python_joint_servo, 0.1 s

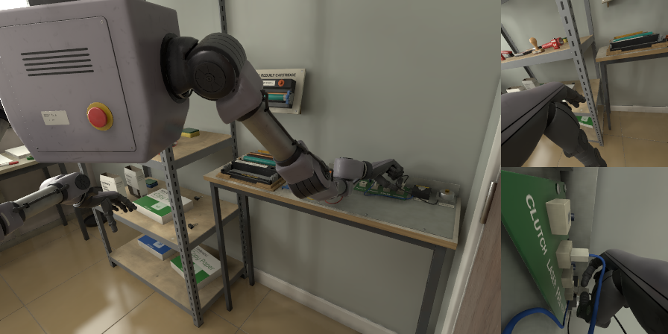R joints 17 30 44 -62 -49 53, 467 -724 37, -28 -82 -50, 84 -47 29, 2, tips 14 33 108, 22 56 110, 5 45 62, -12 43 56, -28 40 51. L joints -51 5 139 21 -44 7, 223 216 13, 9 -37 -92, -100 -7 -7, 96, tips 15 12 123, 26 -105 124, 5 -106 125, -16 -106 122, -40 -102 103. Torso joints 502. Base. Camera -498 -387 503, 91 19 -38, 18 -98 -7
right.servo_j([0.300, 0.517, 0.765, -1.077, -0.854, 0.918])
right.gripper.move(0.002)
right.move_thumb(0.014, 0.033, 0.108)
right.move_index(0.022, 0.056, 0.110)
right.move_middle(0.005, 0.045, 0.062)
right.move_ring(-0.012, 0.043, 0.056)
right.move_little(-0.028, 0.040, 0.051)
left.servo_j([-0.899, 0.094, 2.420, 0.359, -0.764, 0.125])
left.gripper.move(0.096)
left.move_thumb(0.015, 0.012, 0.123)
left.move_index(0.026, -0.105, 0.124)
left.move_middle(0.005, -0.106, 0.125)
left.move_ring(-0.016, -0.106, 0.122)
left.move_little(-0.040, -0.102, 0.103)
torso.move(0.502)
base.move(0.000, 0.000, 0.000)

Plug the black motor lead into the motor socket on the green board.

right.servo_j([0.294, 0.519, 0.765, -1.072, -0.847, 0.933])
right.gripper.move(0.000)
right.move_thumb(0.017, 0.046, 0.103)
right.move_index(0.021, 0.044, 0.102)
right.move_middle(0.005, 0.045, 0.063)
right.move_little(-0.027, 0.040, 0.050)
left.servo_j([-0.899, 0.095, 2.420, 0.359, -0.763, 0.127])
